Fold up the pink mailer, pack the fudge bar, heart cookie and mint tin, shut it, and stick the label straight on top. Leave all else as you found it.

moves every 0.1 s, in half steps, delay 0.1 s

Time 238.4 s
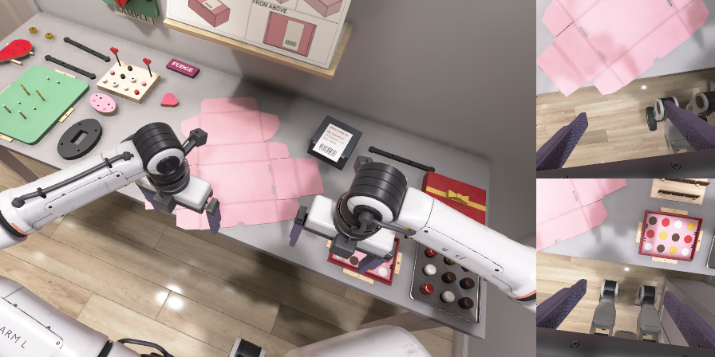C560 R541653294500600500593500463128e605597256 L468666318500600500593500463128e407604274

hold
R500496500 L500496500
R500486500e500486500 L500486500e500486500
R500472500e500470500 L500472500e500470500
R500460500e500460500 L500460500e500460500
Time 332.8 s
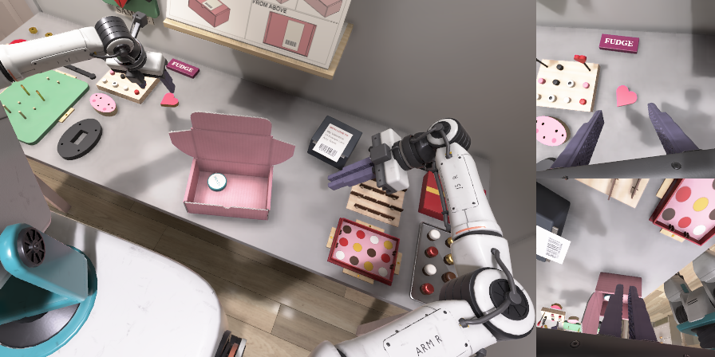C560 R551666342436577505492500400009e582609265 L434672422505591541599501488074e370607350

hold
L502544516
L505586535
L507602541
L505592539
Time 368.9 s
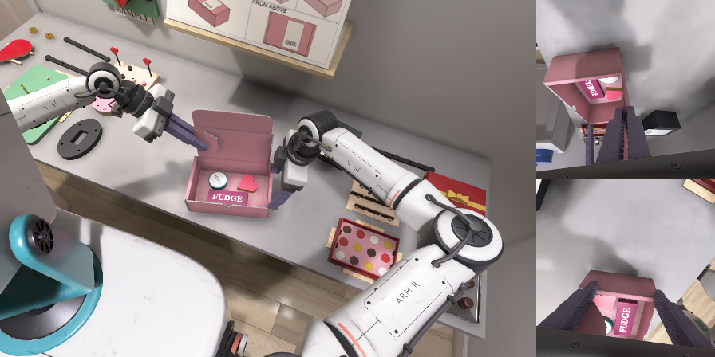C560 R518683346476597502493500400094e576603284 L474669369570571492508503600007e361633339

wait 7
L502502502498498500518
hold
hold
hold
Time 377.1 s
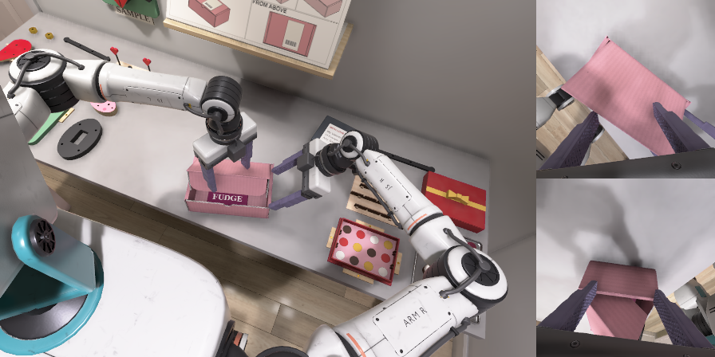C560 R518684346442581505492500400095e581614274 L490671346500600501575499566091e415603354

L499550480
R502516498498500498503 L501544480
R502516498498500498503 L499538480
R502516498498500498503 L498532486
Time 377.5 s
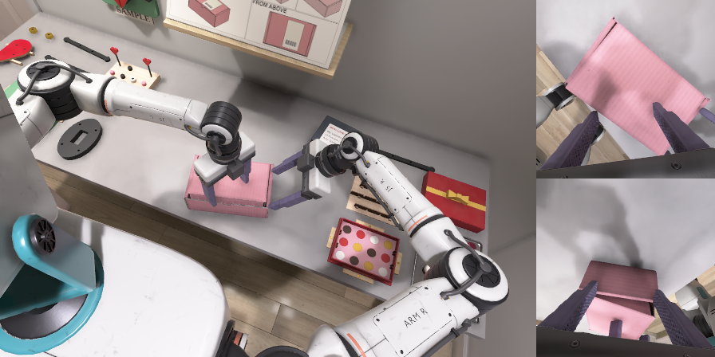C560 R518684346441581506492501400094e581614273 L489680341500600501575499566090e415608353

L499526492
L501516496
L500508498
hold
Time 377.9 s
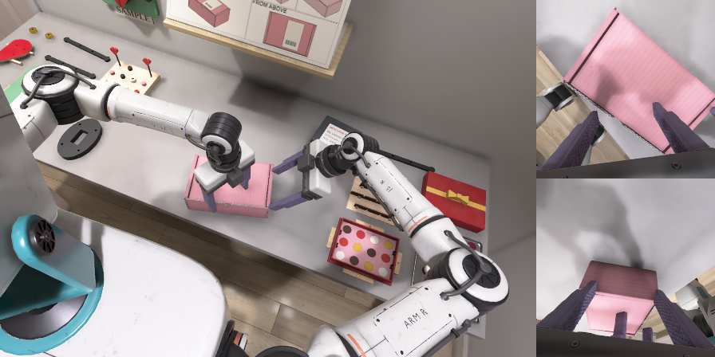C560 R518684346441581506492501400097e581614273 L489683340500600501576499566090e416611353

hold
hold
hold
R519480496497500496500 L500478498
R535448497499500494460e509468491 L498452500496498501500
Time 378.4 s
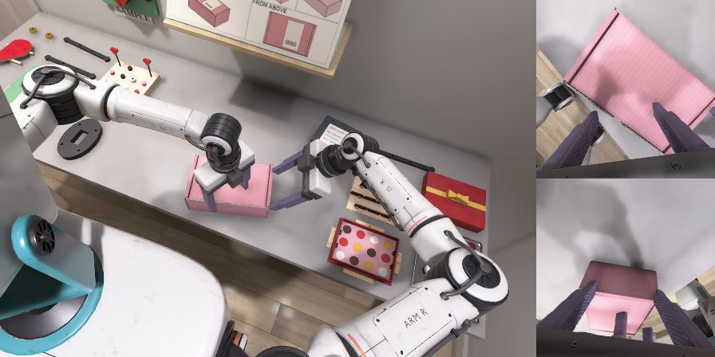C560 R518684346442581505492501400097e581614273 L489683339500600502576499566090e416611353

R538436505503506490460e512460485 L495446509498488500500
R533456507506510485460e510466485 L488460515500478500500
R530476514509516479500e510468483 L483470520500472500500
R530488520511520475460e508470485 L480472526500466500500
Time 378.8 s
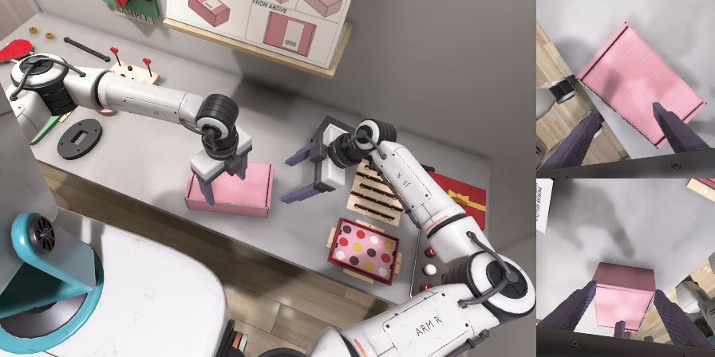C560 R526673347450586511486504401085e583607270 L487673341500600500568500574090e414606354

R530494520512520471460e506476489 L478472527500464500500
R529492522512520471500e501480496 L478472527500462500500
R529496522514522472500 L478476525500462502500
R531494524514522472500 L480474526500464500500
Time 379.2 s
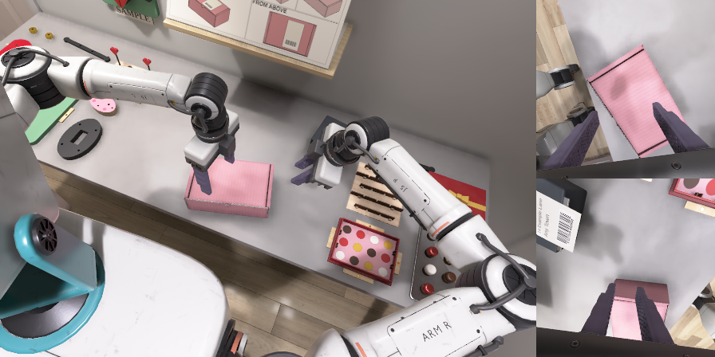C560 R533671352471592525473518405034e584602267 L483667347500600500545500589090e409603355

R530496520514522474500 L481474524500464500500
R530494520516522474500 L479476523500464500500
R529494522516522472500 L485480520500464500500
R529494522516522472500 L492486517500464500500
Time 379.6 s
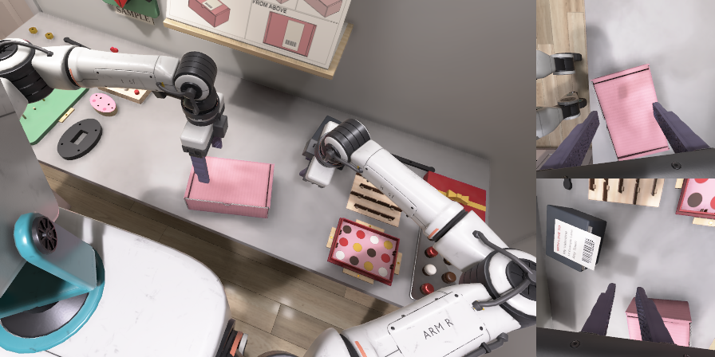C560 R539670357496592539464535414034e584599268 L478662352500600500519500598090e404600355

R529494522518522474500 L496492514500464500500
R529494522518522474500 L499494510500464500500
R529496522518522474500 L501494508500464500500
R526494520517520476500 L501496508500464500500
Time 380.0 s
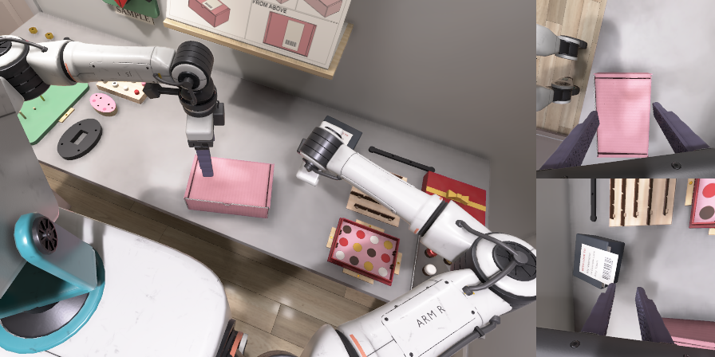C560 R546669362521585549459553426034e582598273 L478660355500600500491500600090e403599355

R517496512512512485500 L501496506500464500500
L501496506502462500500
L501496508502462500500
L501496508500464500500
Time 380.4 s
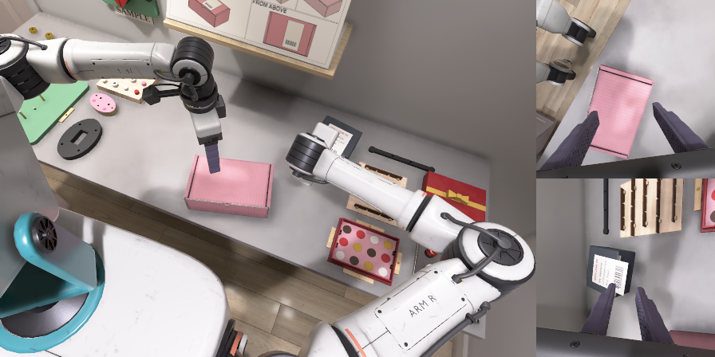C560 R548668364532579553459562433034e580599277 L478659356500600501463499593090e403599355

L501496508500464500500
L501494508500464500500
L501494508500464500500
L501496508500464500500
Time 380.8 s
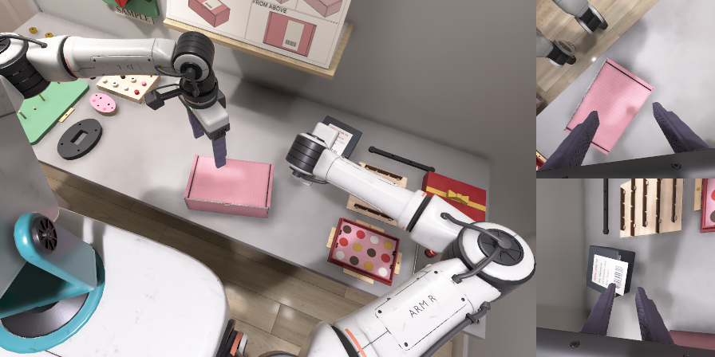C560 R548668364532579553459562433034e580599277 L478657358500600500439499579090e403598355

L501496506500464500500
L501496506500464500500
L501496508500464500500
L501496508500464500500
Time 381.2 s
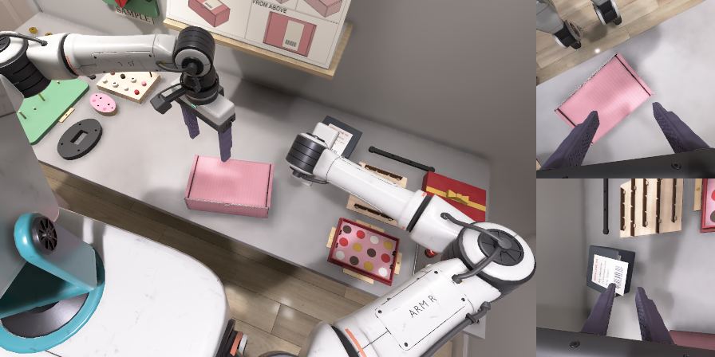C560 R548668364532579553459561433034e580599277 L478656360500600500420499560090e404597355

L501496508500464500500
L501494508500464500500
L501494508500464500500
L501496508500464500500
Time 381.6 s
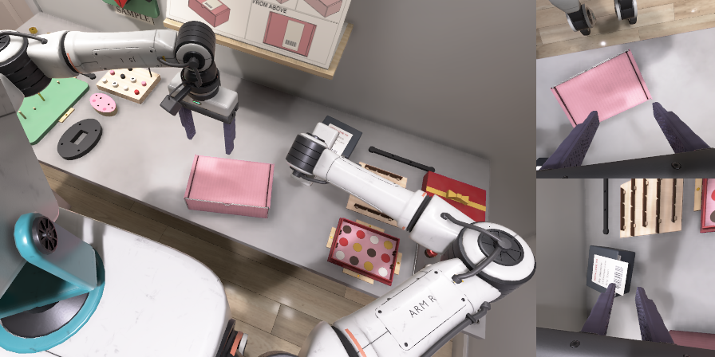C560 R548668364532579553459561433034e580599277 L478655362499600500406499535090e404597355

L501496508500464500500
L499496506500466500500
L499496504500478500500
hold
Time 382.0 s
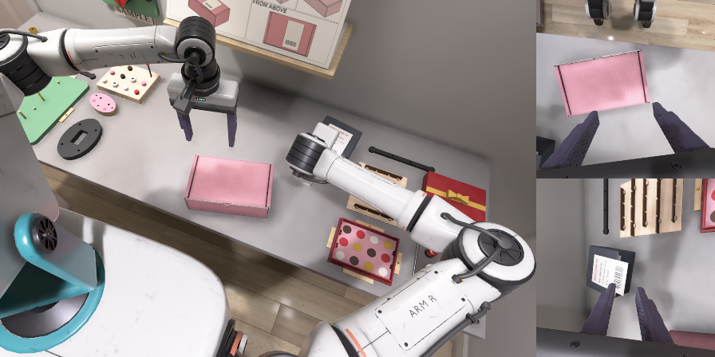C560 R548668364532579553459561433034e580599277 L478655363499600500401500510090e405596355

hold
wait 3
L500500498
hold
L500500498
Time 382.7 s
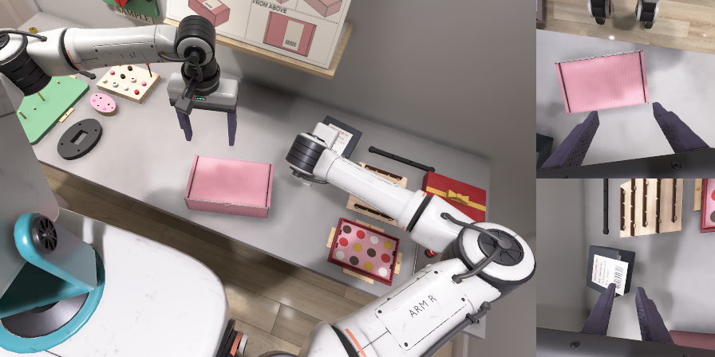C560 R548668364532579553459561433034e580599277 L478654363499600500400499509090e405596355

hold
hold
R513528520
R525552540
R528560546
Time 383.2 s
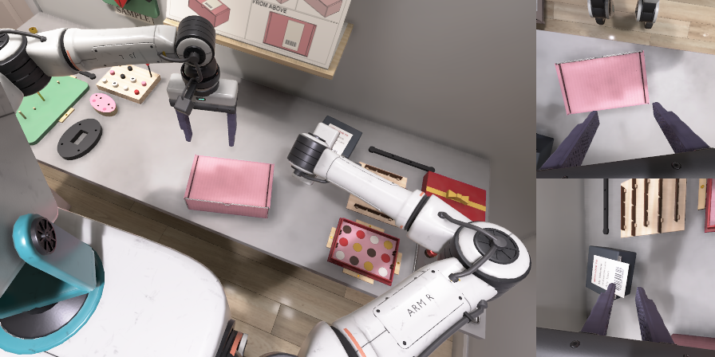C560 R550672367532579553459561433034e580600278 L478654363500600500400500509090e405596355

R526550544e485516524
R525534538
R520516531500500500496
R513498522500500500500
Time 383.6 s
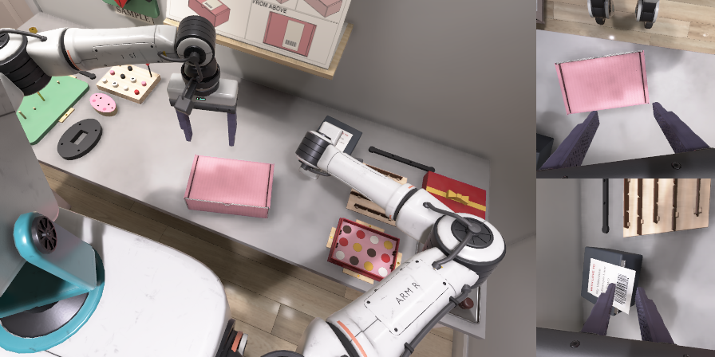C560 R556681376532579552459561433034e577604282 L478654363499600500400499509090e405596355

R506480513500500500480
R503476506
R503482506502500498486
R500494500
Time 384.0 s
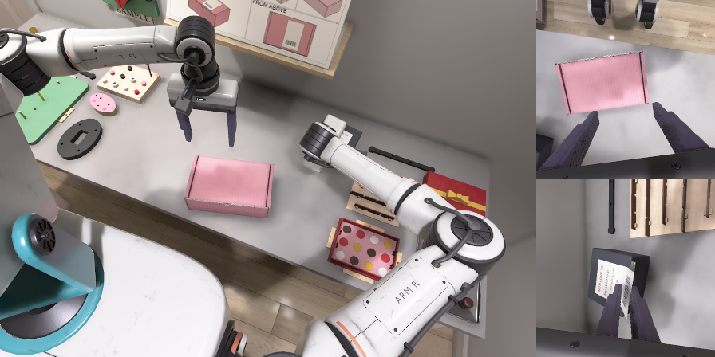C560 R557678378532579552459561432004e576603283 L478654363499600500400499509090e405596355

R498496498
R497486496
R495476491
R492466485
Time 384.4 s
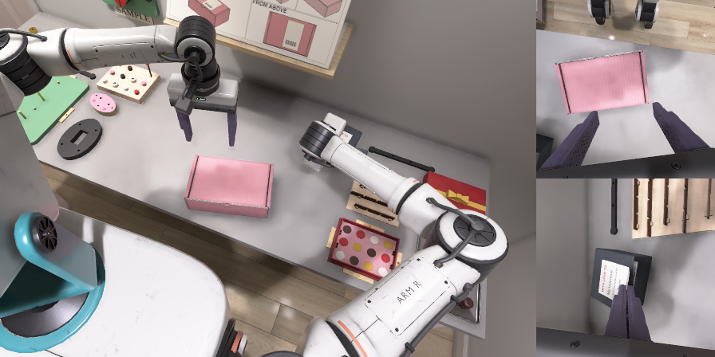C560 R557676378532579553459562433000e576602283 L478654363499600500400499509090e405596355

R489462480
R485460476
R484458472
R482450469
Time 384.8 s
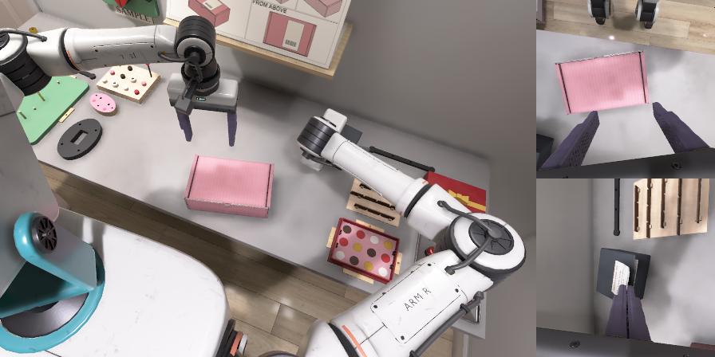C560 R554667373532579553459562433000e578599280 L478654363499600500400500509090e405596355

R480438467
R480426469
R482422471e504460484
R488450482
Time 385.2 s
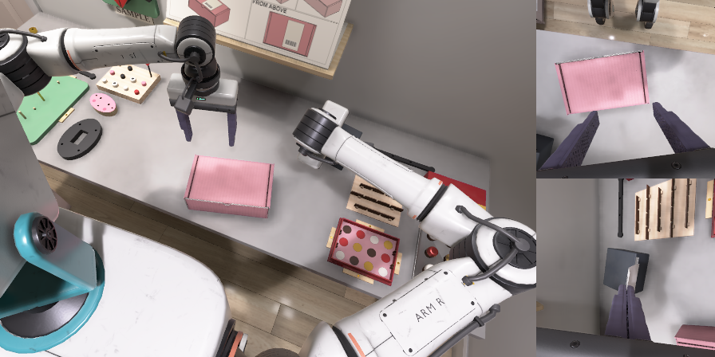C560 R550653366532578553459562433000e580593276 L478654363499600500400500509090e405596355

R497484494
hold
L500500500
hold
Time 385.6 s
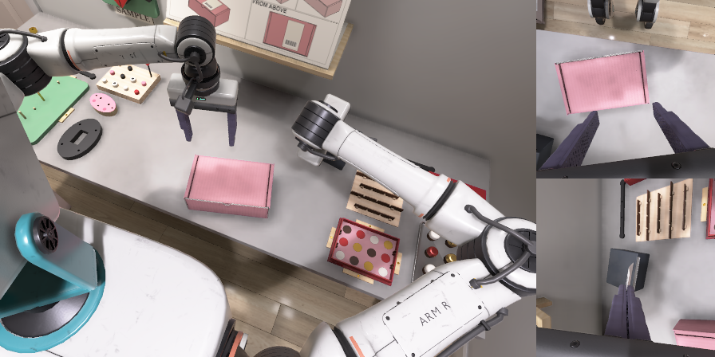C560 R549649364532579553459562433000e580590275 L478654363499600500400499509090e405596355

hold
R500500502
hold
R500498502
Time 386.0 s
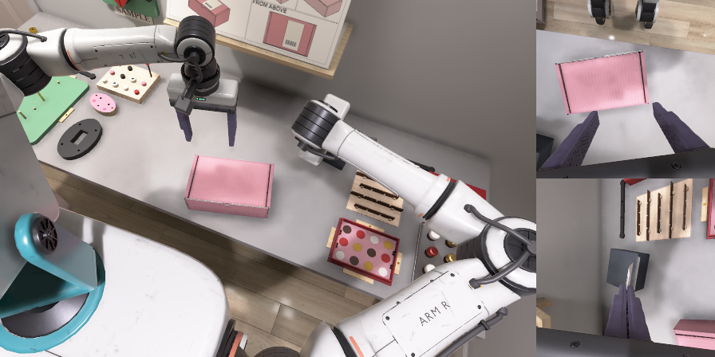C560 R549649364532579553459562433000e580590275 L478654363499600500400499509090e405596355

hold
hold
hold
B496500496
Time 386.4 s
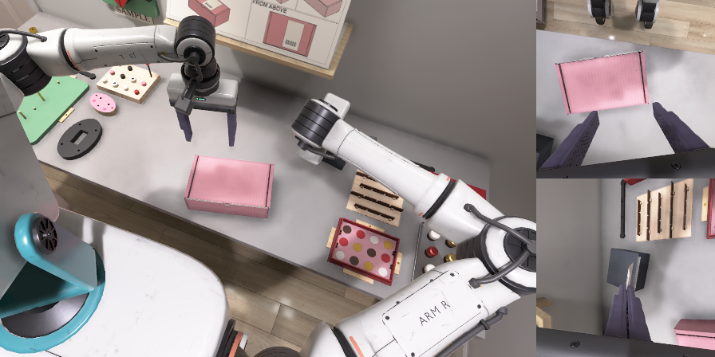C560 R549648365532579553459562433000e580590276 L478654363499600500400499509090e404596355

B486500487
B474501478
R501498494 L501496494 B472501476
B481500484
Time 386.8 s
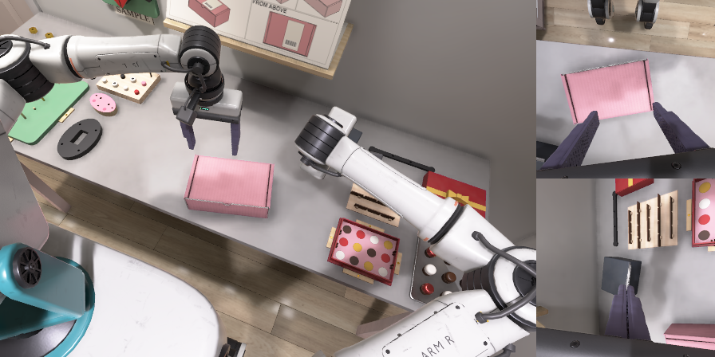C560 R552649353535579551456562435000e579590266 L481654355499600500401499514090e406596351

L499502504
L501506508500500500500
R499502504 L499502504
hold
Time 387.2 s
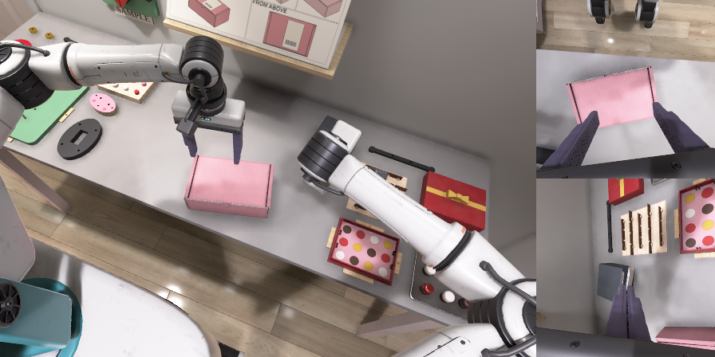C560 R553649349535579550455562435000e578590257 L482655351499600500401499515090e408596348

hold
hold
R492502501500498500500 L503500504
R454510500500488500500 L524500529500496500500
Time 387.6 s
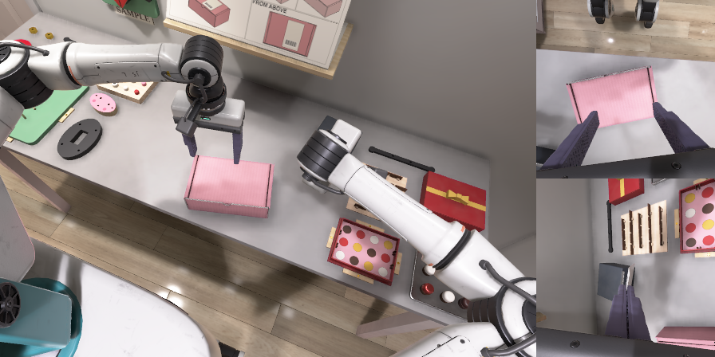C560 R553649349535579551455562435000e578590258 L482654351500600500401499515090e408596348

R413518502498478502500 L549502557500494500500
R395522504498474502500 L561504569498494500500
R392522506498472502500 L558502564500494498500
R392522506500472500500e471504549 L535500541502496498500
